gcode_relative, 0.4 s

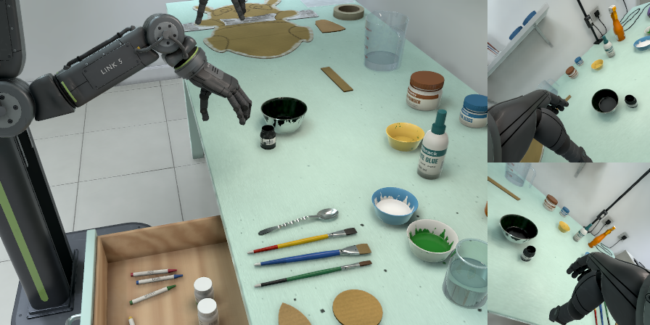R 406 -267 261, 0 0 -100, 97 -25 0, 61, tips 13 3 105, 18 76 105, 3 77 106, -10 77 102, -24 78 90. L 447 -30 376, 0 0 -100, -100 0 0, 81, tips 13 10 103, 18 -89 104, 3 -90 105, -11 -90 102, -24 -88 86. Camera 286 -1110 749, 15 80 -58, 98 -21 -4

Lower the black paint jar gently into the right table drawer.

T1 G91 G1 X62.6 Y48.1 Z-31.9 A0.1 B0.1 C-5.8 S58.7
T1 M100 (thumb) 0.2 -1.9 0.1
T1 M100 (index) 0.0 -0.8 0.4
T1 M100 (middle) 0.0 -1.8 -0.1
T1 M100 (little) 1.0 -2.7 1.0
T2 G91 G1 X0.2 Y1.4 Z0.6
